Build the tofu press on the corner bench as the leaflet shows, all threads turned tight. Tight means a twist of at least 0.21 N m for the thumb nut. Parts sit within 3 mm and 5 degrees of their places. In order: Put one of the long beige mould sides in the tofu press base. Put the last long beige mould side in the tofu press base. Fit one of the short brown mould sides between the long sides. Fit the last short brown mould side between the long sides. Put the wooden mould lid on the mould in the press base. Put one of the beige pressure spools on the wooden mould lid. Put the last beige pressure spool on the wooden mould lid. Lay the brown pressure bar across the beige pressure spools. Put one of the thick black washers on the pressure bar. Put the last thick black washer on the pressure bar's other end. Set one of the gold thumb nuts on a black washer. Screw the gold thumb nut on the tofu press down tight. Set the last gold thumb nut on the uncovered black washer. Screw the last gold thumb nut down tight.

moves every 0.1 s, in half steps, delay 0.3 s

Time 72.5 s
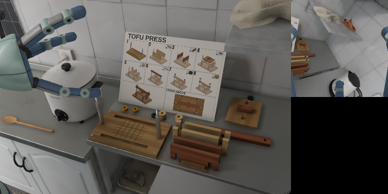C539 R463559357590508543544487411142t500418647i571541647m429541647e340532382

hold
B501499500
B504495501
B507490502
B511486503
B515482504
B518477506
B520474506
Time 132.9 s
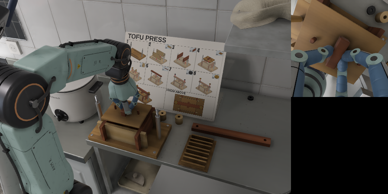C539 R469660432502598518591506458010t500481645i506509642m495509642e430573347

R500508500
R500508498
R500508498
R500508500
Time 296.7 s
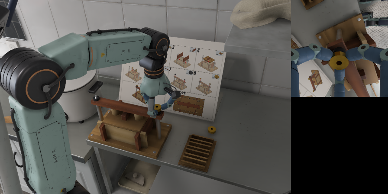C539 R495655421500600500400500490025t500479632i518510632m483510632e435573361

R500498500500612502500t500504498i493497496m506495496
R500500500500610502500
R500500500498610501500
R500498500498610501500
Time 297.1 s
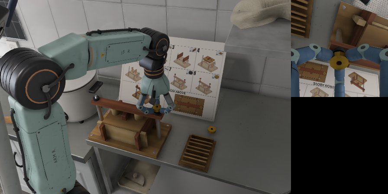C539 R495655421500600501426499567024t500479632i517510632m483510632e435573360

R500500500500612502500
R500500498500610500500
R500498498500610500500
R500498500500610502500
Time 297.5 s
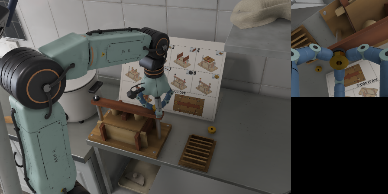C539 R495655421500600500499500600024t500479632i517510632m483510632e435573361

R500500498500612502500
R499500498500612502500
R498498500500610502500
R498498500500610502500
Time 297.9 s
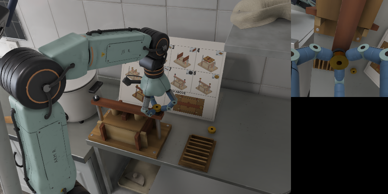C539 R495655421500600500573500568024t500480632i517510632m483510632e435573361

R498500500500610500500
R498500500500610500500
R498498500500612502500
R498498500500612502500
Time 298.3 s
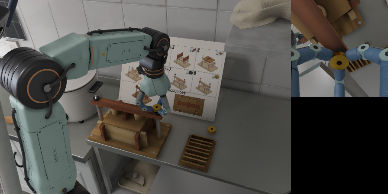C539 R495655421499600500600501493024t500480632i517510632m483510632e435573361

R498500500500610502500
R498500500500610502500
R498498500498612501500
R498498500498612500500
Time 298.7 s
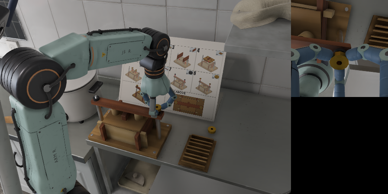C539 R495655421499600500563501422024t500480632i517510632m483510632e435573361

R498500500500608500500
R498500500500588500500
R498498501500562502500
R500498502500534502500
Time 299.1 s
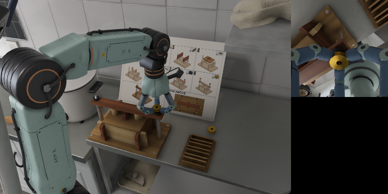C539 R495655421500600500485500401024t500479632i517509632m483510632e435573361

R500500500500512500500
hold
Rt500502499i495499498m503496498
Ri496499498m502497498
